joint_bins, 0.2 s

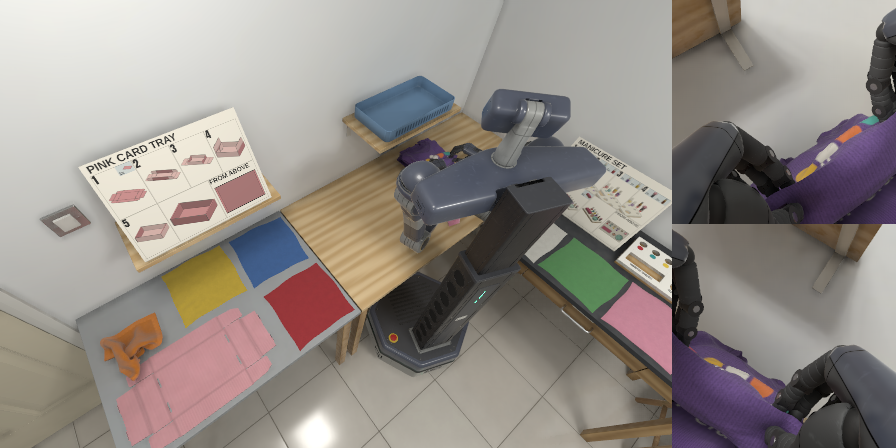R joints 1 17 48 78 -116 87 96, 513 -271 79, 45 45 -77, 66 42 63, 3, tips 17 40 123, 21 59 125, 4 59 125, -13 53 122, -28 54 109. L joints -74 18 16 72 101 57 -91, 473 -147 79, 63 -9 -77, -78 -7 -63, 3, tips 16 -40 123, 20 -58 125, 4 -58 125, -13 -54 122, -28 -55 109. Torso joints 582. Base. Camera -489 648 1225, 55 -18 -81, -28 -96 2

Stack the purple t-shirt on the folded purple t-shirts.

129 127 126 127 123 127 128 0 128 128 128 128 128 128 128 128 128 128 128 128 128 128 128 127 129 129 126 135 129 126 0 128 128 128 128 129 128 128 128 128 128 128 128 128 128 128 128 128 128 128
